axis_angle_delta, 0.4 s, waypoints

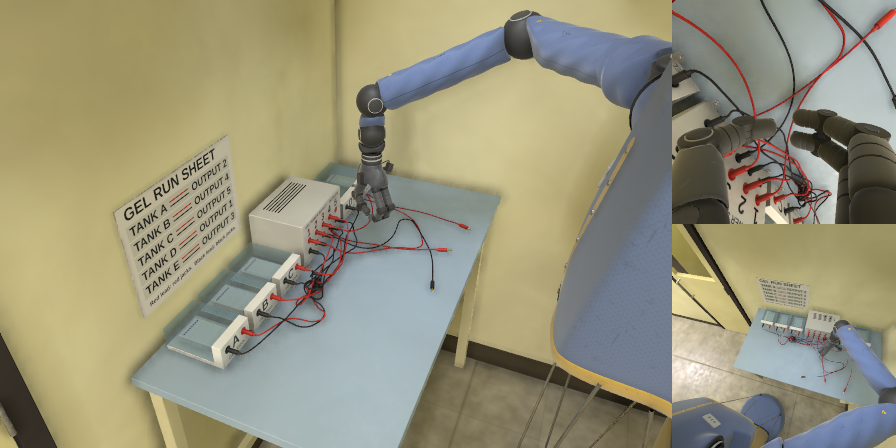R 771 -414 106, -5 8 -100, -92 38 7, 17, tips 0 -20 158, 15 19 160, -15 19 160. Base. Camera 136 843 1016, 43 -71 -55, -86 -51 -2

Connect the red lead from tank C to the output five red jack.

position: -3.7 -1.2 -0.9; rotation: -0.03 -0.03 1.00 35.6; gripper: 1.7; thumb: 0.0 -0.1 0.1; index: 0.0 0.0 0.0; middle: 0.0 0.0 0.0
base: 0.0 0.0 0.0
